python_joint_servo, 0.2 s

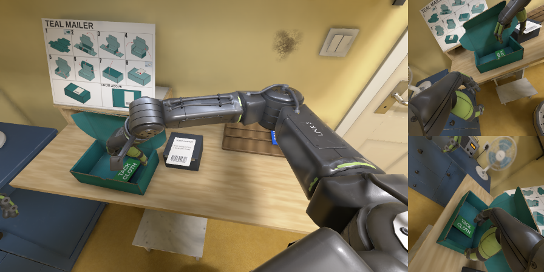R joints 80 26 -83 107 55 -67 35, 485 16 978, 10 -8 -99, 69 73 1, 66, tips 15 6 124, 23 87 126, 6 87 126, -10 40 66, -22 39 60. L joints 117 85 -121 120 93 -47 12, 413 301 996, -8 -17 -98, -91 42 0, 30, tips 14 -25 124, 24 -69 126, 6 -69 125, -10 -40 66, -22 -39 59. Torso joints 443. Base. Head -26 46. Camera 96 -32 1413, 63 -31 -72, -43 -90 0
right.servo_j([1.398, 0.455, -1.456, 1.860, 0.958, -1.170, 0.612])
right.gripper.move(0.066)
right.move_thumb(0.015, 0.006, 0.124)
right.move_index(0.023, 0.087, 0.126)
right.move_middle(0.006, 0.087, 0.126)
right.move_ring(-0.010, 0.040, 0.066)
right.move_little(-0.022, 0.039, 0.060)
left.servo_j([2.046, 1.487, -2.120, 2.091, 1.626, -0.824, 0.201])
left.gripper.move(0.030)
left.move_thumb(0.014, -0.025, 0.124)
left.move_index(0.024, -0.069, 0.126)
left.move_middle(0.006, -0.069, 0.125)
left.move_ring(-0.010, -0.040, 0.066)
left.move_little(-0.022, -0.039, 0.059)
torso.move(0.443)
base.move(0.000, 0.000, 0.000)
head.move(-0.449, 0.798)

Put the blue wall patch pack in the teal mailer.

right.servo_j([1.388, 0.611, -1.438, 2.048, 0.971, -1.198, 0.633])
right.move_index(0.023, 0.088, 0.126)
right.move_middle(0.007, 0.088, 0.126)
right.move_little(-0.021, 0.039, 0.059)
left.servo_j([2.046, 1.486, -2.120, 2.090, 1.626, -0.824, 0.200])
left.move_thumb(0.015, -0.025, 0.124)
left.move_ring(-0.010, -0.040, 0.065)
left.move_little(-0.022, -0.039, 0.058)
head.move(-0.447, 0.798)
